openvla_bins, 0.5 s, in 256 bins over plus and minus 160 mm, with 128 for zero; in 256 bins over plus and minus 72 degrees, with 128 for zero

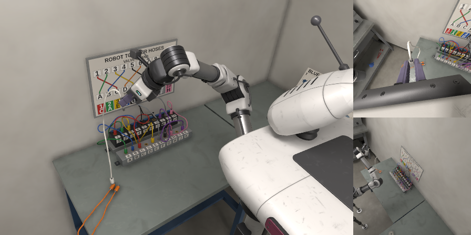R -157 -52 874, -69 42 59, 31 -56 77, 14. Base. Camera 1025, 6 -80 -60

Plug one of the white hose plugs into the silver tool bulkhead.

128 128 128 128 128 128 0 128 128 128
